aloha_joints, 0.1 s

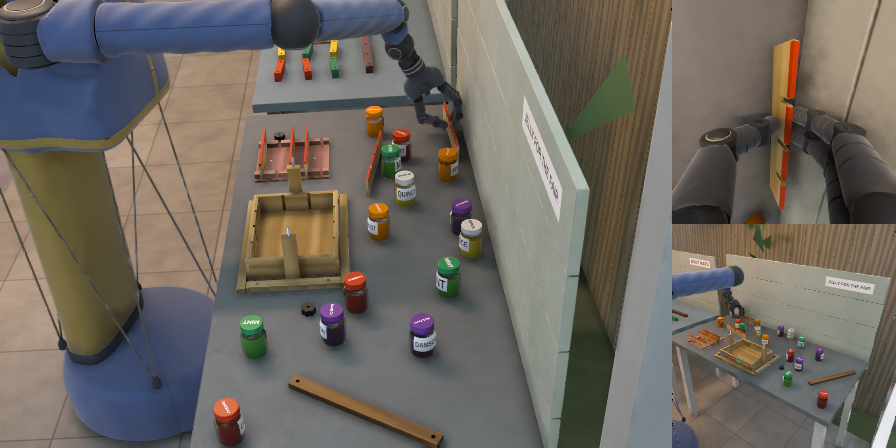R joints 91 -10 -110 70 -57 -18 151, 882 341 43, 46 15 -87, 83 27 49, 9, tips 0 -16 175, 15 15 178, -15 16 178. Torso joints 692. Base. Camera 1214 -1734 1185, -25 78 -58, 96 27 -6
[1.594, -0.169, -1.926, 1.215, -1.001, -0.307, 2.642, 0.06, 0.000, -0.016, 0.175, 0.015, 0.015, 0.178, -0.015, 0.016, 0.178, 0.692, 0.000, 0.000, 0.000]

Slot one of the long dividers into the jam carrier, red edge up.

[1.594, -0.169, -1.927, 1.215, -1.000, -0.308, 2.642, 0.04, 0.000, -0.014, 0.176, 0.015, 0.012, 0.178, -0.015, 0.013, 0.178, 0.693, 0.000, 0.000, 0.000]
